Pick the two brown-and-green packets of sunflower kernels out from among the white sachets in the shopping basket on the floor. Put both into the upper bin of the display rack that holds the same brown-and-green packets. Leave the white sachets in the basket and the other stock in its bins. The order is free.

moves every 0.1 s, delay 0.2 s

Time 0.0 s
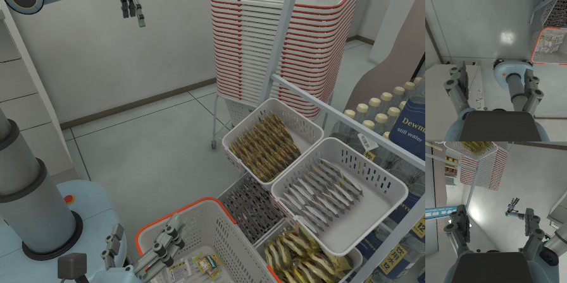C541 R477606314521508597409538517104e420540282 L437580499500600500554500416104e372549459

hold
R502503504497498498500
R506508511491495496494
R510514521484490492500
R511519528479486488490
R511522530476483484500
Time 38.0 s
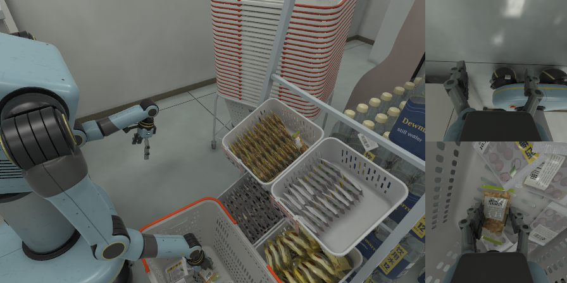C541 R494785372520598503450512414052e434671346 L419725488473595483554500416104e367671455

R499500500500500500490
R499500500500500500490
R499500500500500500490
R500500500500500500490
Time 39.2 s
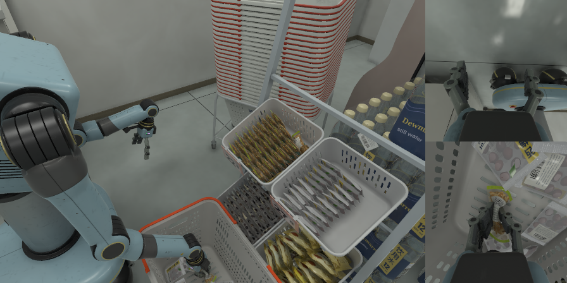C541 R494785372520598503450513415004e434671346 L419724488473595483554500416104e367671455

hold
hold
hold
hold
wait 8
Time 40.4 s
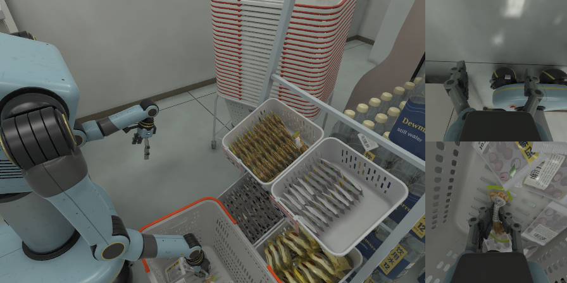C541 R494785372520598503450513415004e434671346 L419724488473595483554500416104e367671455

hold
hold
hold
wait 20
R500495500
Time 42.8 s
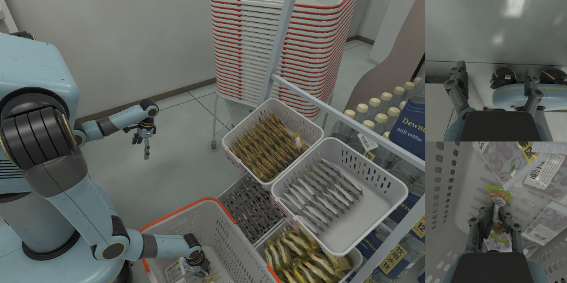C541 R494785372520598503450513415004e434671346 L419724488473595483554500416104e367671455

R498487499
R497476499
R496466499
R495457499
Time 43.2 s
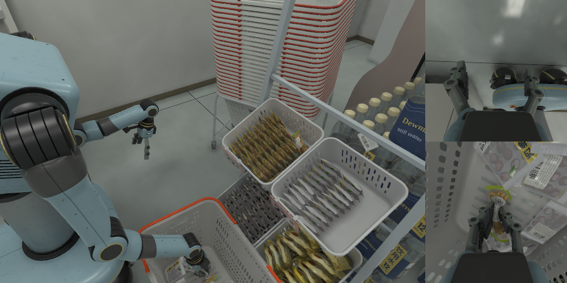C541 R494783372520598503450513415004e432671344 L419725488473595483554500416104e367671455

R494451499
R494453499
R495460499
R496473499
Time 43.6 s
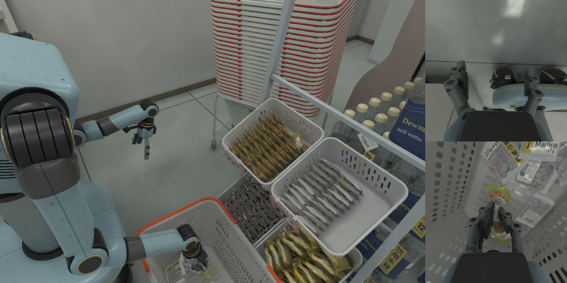C541 R492764371520598503450513414004e418671334 L419725488473595482554500416104e367671455

R499486500
hold
hold
hold
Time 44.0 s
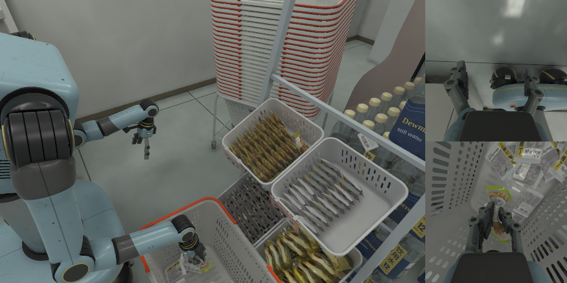C541 R490755371520598503450513414004e415670331 L419725488473595483554500416104e367671455

hold
hold
R500500500
R501501500
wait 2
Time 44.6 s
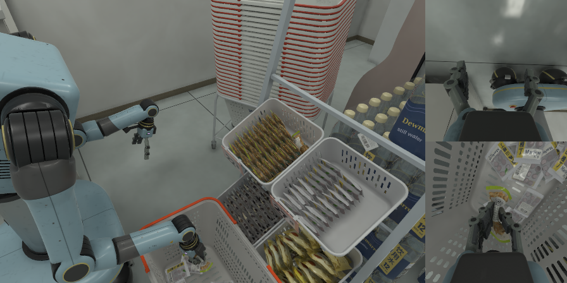C541 R490756371520598503450513414004e416670332 L419724488473595483554500416104e367671455

hold
hold
hold
hold
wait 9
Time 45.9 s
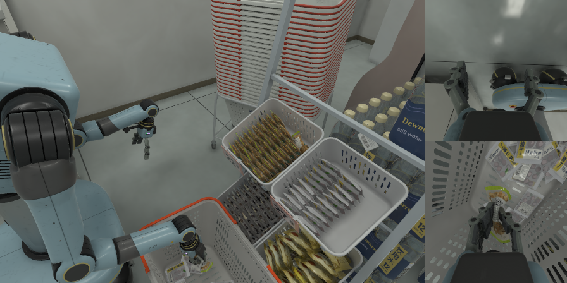C541 R491756371520598503450513414004e416670332 L419724488473595483554500416104e367671455

hold
hold
hold
hold
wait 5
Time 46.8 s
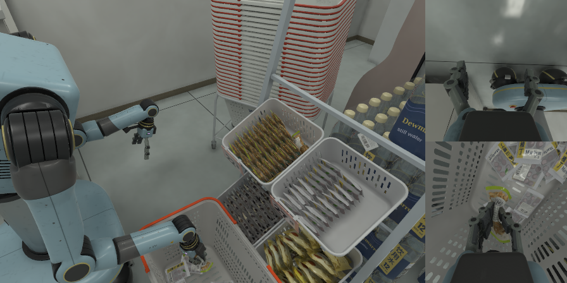C541 R491756371520598503450513414004e416670332 L419724488473595483554500416104e367671455

hold
hold
hold
hold
hold
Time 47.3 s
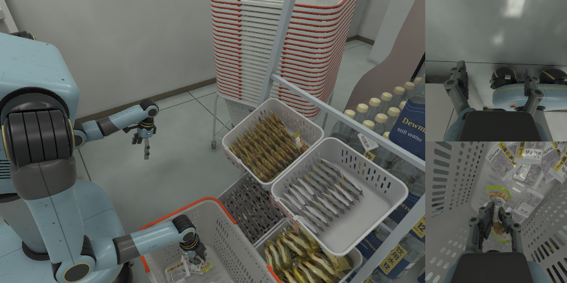C541 R491756371520598503450513414004e416670332 L419724488473595483554500416104e367671455

hold
hold
hold
hold
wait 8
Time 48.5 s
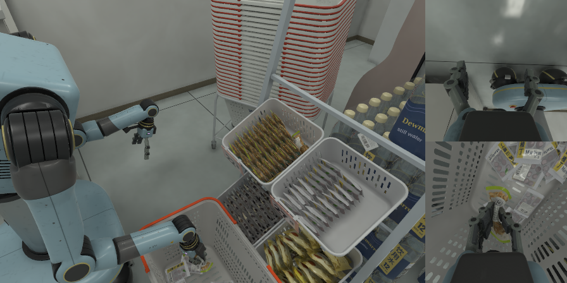C541 R491756371520598503450513414004e416670332 L419724488473595483554500416104e367671455

hold
hold
hold
hold
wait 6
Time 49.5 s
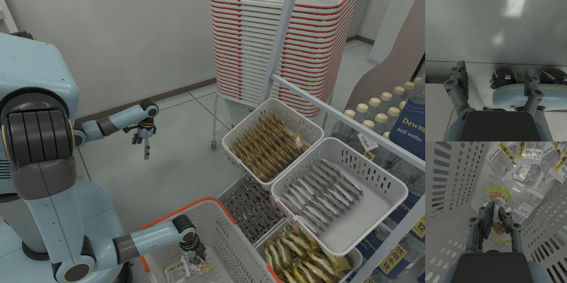C541 R491756371520598503450513414004e416670332 L419725488473595483554500416104e367671455

hold
hold
hold
hold
hold
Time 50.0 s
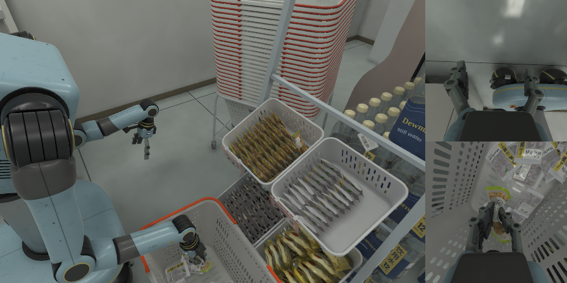C541 R491756371520598503450513414004e416670332 L419724488473595483554500416104e367671455

hold
hold
hold
hold
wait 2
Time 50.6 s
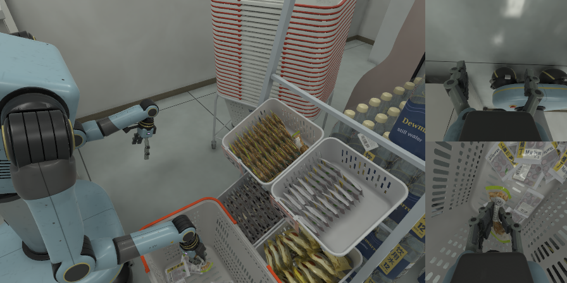C541 R491756371520598503450513414004e416670332 L419724488473595483554500416104e367671455

hold
hold
hold
hold
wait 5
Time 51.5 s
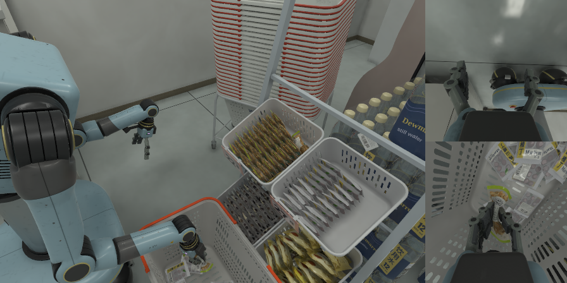C541 R491756371520598503450513414004e416670332 L419724488473595483554500416104e367671455

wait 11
R500488501501500499500
R502475501502500498500
R506459502502500496500
R511451503502500495500
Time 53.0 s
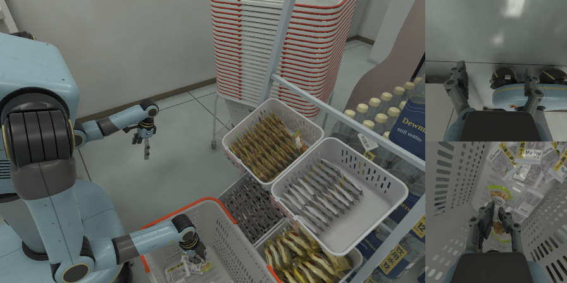C541 R491751372521598504450514415004e415670330 L419724488473595483554500416104e367671455

R515444504501500493500
R517443503500500492500
R518443503498501492500
R519443503497502492500
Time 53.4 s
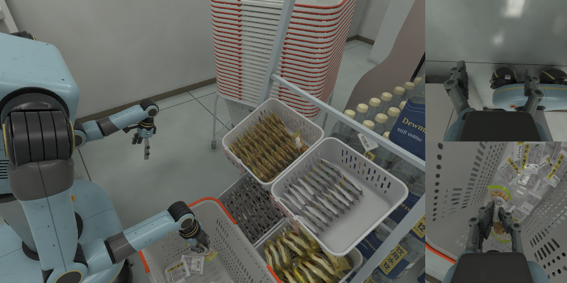C541 R495733373528596506451520415004e414669326 L419725488473595482554500416104e367671455

R519443503497502492500
R518442502496502492500
R517442501495502491500
R516441500495503491500
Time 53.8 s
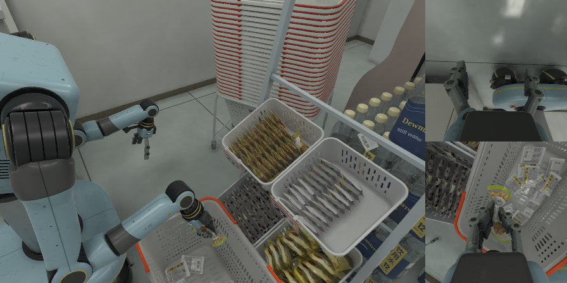C541 R503708374540592502452522415004e418669327 L419725488473595483554500416104e367671455

R515441499495503491500
R514440499494504491500
R512441498494504491500
R511440498495504491500
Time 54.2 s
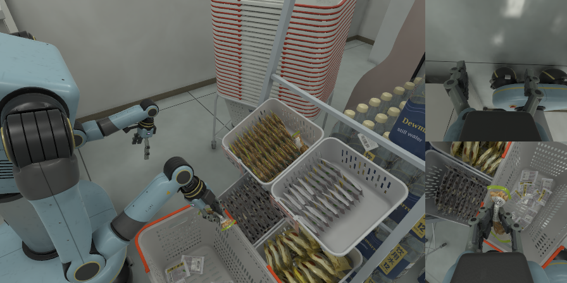C541 R509684374551586494452522415004e424671335 L419725488473595483554500416104e367671455

R511440498495505490500
R511440499496505490500
R513440500497506489500
R516441502498506489500
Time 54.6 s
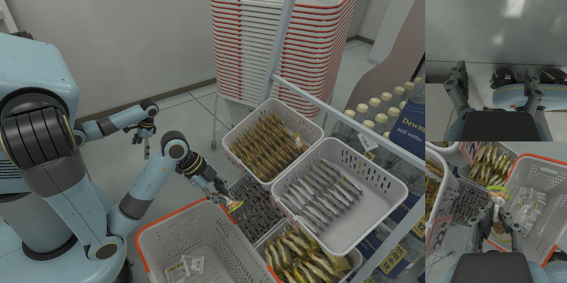C541 R513664374560579486450523416004e429672346 L419725488473595483554500416104e367671455

R521444507500507489500
R526448512502507490500
R533456519504507492500
R539464525506507494500
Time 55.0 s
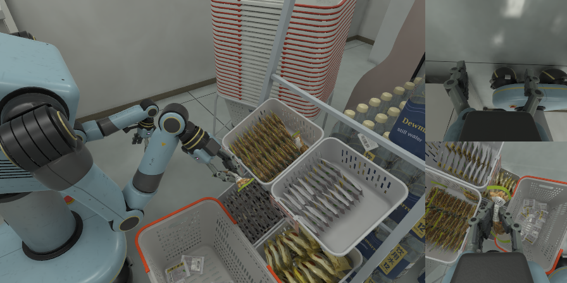C541 R520641376569570480447530420004e440668365 L419725488473595483554500416104e367671455

R542473531508507497500
R543479535510507499500
R543484537511507501500
R542487539511507502500
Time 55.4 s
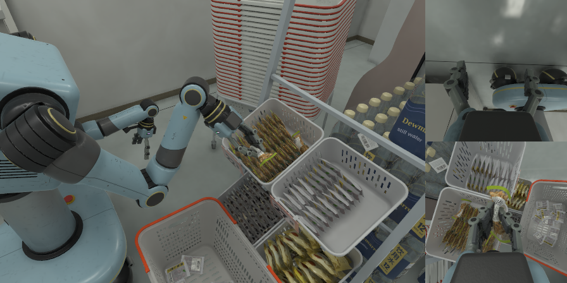C541 R538627388570568479440541431004e460656381 L419725488473595483554500416104e367671455

R541487540511507504500
R539489541511506505500
R538496538510505505500
R536507534508504504500
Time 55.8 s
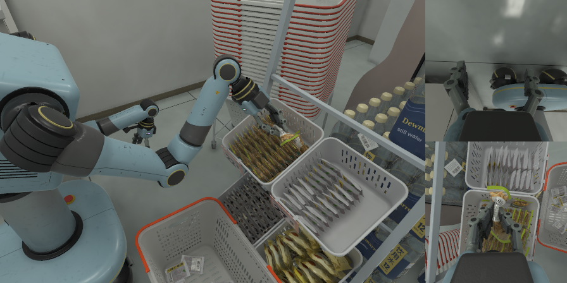C541 R554622403564574482431546444004e475641388 L419724488473595483554500416104e367671455

R531519526507503504500
R526528519505502503500
R519532512503501501500
R514531509
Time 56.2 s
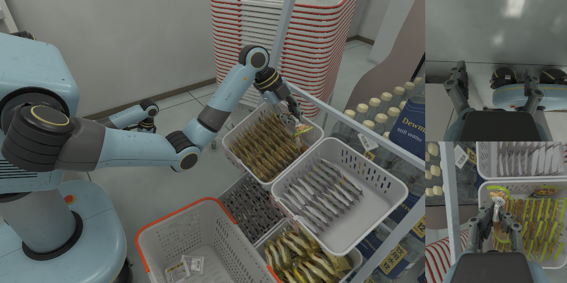C541 R566626414559579485426546451004e481633390 L419725488473595483554500416104e367671455

R509527506
R507523504501500500514
R504514502
hold
